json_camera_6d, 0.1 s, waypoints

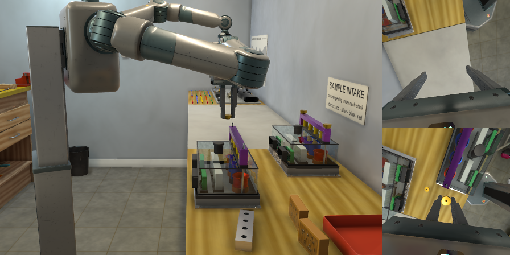R 141 -48 1412, 0 97 22, -98 5 -21, 29. L 167 -267 1878, 0 98 22, -100 -2 6, 128. Base. Camera 483, 0 -98 -22
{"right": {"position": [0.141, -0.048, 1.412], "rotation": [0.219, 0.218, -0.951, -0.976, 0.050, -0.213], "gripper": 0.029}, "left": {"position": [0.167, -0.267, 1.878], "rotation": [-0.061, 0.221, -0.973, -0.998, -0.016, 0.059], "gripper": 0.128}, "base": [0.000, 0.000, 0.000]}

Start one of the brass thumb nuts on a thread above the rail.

{"right": {"position": [0.151, -0.054, 1.388], "rotation": [0.245, 0.210, -0.946, -0.969, 0.051, -0.240], "gripper": 0.000}, "left": {"position": [0.167, -0.267, 1.879], "rotation": [-0.072, 0.219, -0.973, -0.997, -0.019, 0.069], "gripper": 0.128}, "base": [0.000, -0.001, 0.001]}
